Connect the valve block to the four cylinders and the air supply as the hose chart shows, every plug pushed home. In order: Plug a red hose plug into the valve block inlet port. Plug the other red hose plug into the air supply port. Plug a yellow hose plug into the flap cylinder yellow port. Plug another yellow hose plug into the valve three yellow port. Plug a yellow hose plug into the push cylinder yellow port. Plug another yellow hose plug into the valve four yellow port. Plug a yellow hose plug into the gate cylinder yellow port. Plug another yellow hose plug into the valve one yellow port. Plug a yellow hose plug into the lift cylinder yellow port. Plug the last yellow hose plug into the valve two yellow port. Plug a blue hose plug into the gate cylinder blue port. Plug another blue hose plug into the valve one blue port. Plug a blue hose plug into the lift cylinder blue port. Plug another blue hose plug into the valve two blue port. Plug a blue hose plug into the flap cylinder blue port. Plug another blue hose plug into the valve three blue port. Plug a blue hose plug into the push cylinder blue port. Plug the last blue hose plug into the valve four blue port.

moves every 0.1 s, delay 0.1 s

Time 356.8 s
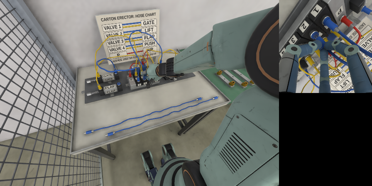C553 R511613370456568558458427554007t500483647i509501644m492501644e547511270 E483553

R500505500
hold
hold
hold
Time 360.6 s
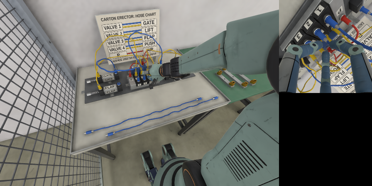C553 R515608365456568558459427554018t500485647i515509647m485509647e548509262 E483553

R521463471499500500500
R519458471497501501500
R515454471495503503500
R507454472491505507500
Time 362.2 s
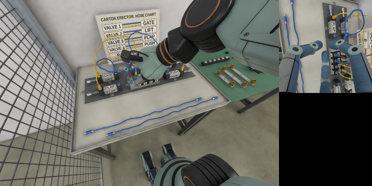C553 R493567314440576525525488596015t500485647i514508646m486508646e567510219 E483553

R456522477477512508500
R457526477477512507500
R458530478476512506500
R462534481476512505500
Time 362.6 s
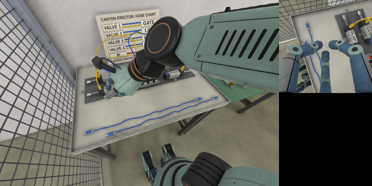C553 R474576303436576511542523588015t500485647i514508646m486508646e571508233 E483553

R465537483476512504500
R468541486476512503500
R472545489476512502500
R475549492476512501500
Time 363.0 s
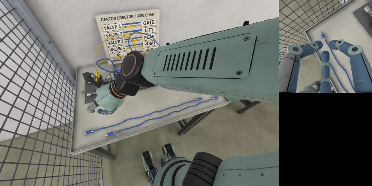C553 R459592295433574496555553565015t500485647i514508646m486508646e561507247 E483553

R478550493476511500500
R480550494478510500500
R482547495482509500500
R485542496487507500500
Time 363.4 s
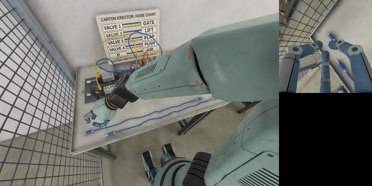C553 R449612291431571482563570534015t500485647i514508646m486508646e544509263 E483553

R487536496493504500500
R491526497497502500500
R494518498
R497509499500500500500
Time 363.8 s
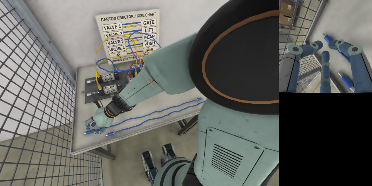C553 R444628289430568478565573520015t500485647i514508646m486508646e531515274 E483553

hold
hold
R497503499
R494506499
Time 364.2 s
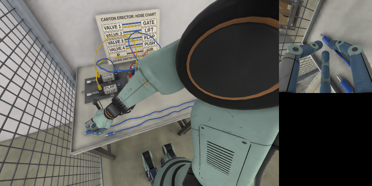C553 R443630289430568478565573520015t500485647i514508646m486508646e529516275 E483553

R494507499
R496507499
R499507499
R500507500
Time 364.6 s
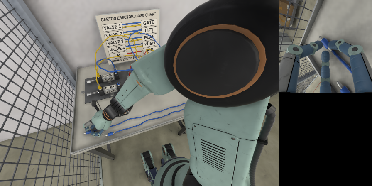C553 R441633289430568478565573520015t500485647i514508646m486508646e526518277 E483553

R500506500
R500505500
R500503500
hold
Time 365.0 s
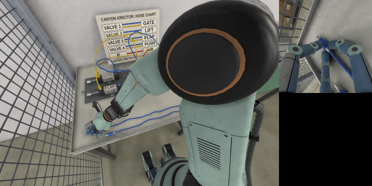C553 R441635289430568478565573520015t500485647i514507646m486507646e524519278 E483553

hold
Rt500498500i485493493m515493493
hold
hold
Ri489498496m511498496
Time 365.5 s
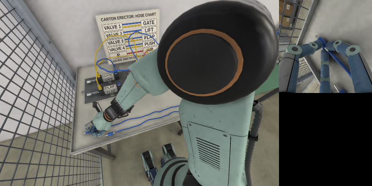C553 R441636289430568478565573520009t500483647i510502644m490502644e524519278 E483553

Ri490500496m510500496
hold
hold
hold
hold
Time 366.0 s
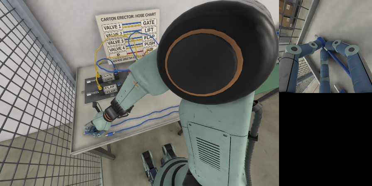C553 R441636289430568478565573520009t500483647i510503645m490503645e524519278 E483553

R500495500
R500489500500499500500
R501482502502498500500
R503475506504496501500
